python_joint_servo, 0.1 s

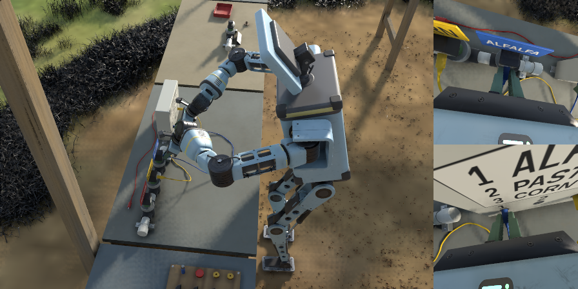R joints 93 30 -98 89 -139 60 76, 620 -147 58, 60 2 -80, 1 -100 -2, 12. L joints 99 24 -93 85 -125 69 67, 625 109 116, 49 -1 -87, -1 -100 0, 12. Torso joints 472. Base. Camera 286 1363 1540, 6 -69 -73, -99 -10 1
right.servo_j([1.625, 0.532, -1.708, 1.559, -2.431, 1.046, 1.323])
right.gripper.move(0.012)
left.servo_j([1.719, 0.427, -1.623, 1.481, -2.184, 1.206, 1.173])
left.gripper.move(0.012)
torso.move(0.472)
base.move(0.000, 0.000, 0.000)

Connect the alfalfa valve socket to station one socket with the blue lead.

right.servo_j([1.625, 0.531, -1.708, 1.558, -2.431, 1.048, 1.323])
right.gripper.move(0.000)
left.servo_j([1.719, 0.430, -1.625, 1.487, -2.189, 1.207, 1.178])
left.gripper.move(0.000)
